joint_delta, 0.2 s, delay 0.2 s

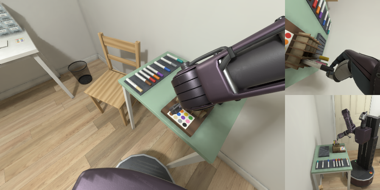R joints 158 10 -133 143 81 -79 82, 385 -138 172, 21 -78 -59, 97 24 3, 4, tips 14 28 104, 13 51 105, 6 38 53, -9 36 47, -18 35 43. Torso joints 496. Base. Camera 122 20 410, 59 17 -79, 28 -96 0

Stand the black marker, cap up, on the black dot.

R447469482511464494562496t502514495i502487495m500500500r500500500l500500500 B500500500
